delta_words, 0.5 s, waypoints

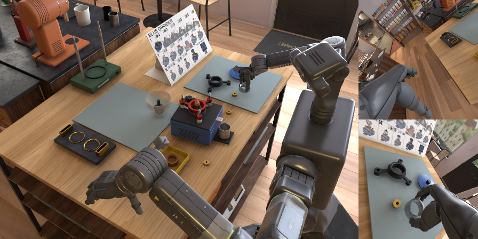R 307 1079 1412, 0 100 0, -16 0 99, 50, tips 15 15 124, 24 79 125, 7 80 125, -10 40 58, -22 40 53. L -168 733 498, 0 100 0, 90 0 -44, 96, tips 15 12 123, 21 -106 124, 4 -106 125, -13 -107 122, -28 -104 102. Base. Camera 1142, -2 68 73, 100 2 0

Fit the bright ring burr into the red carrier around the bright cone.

R left 68 up 67 near 67 ccw 12 close 15t502529493i498485497m500485496r500500500l500502498 L near 1 tipaway 0 B500500500
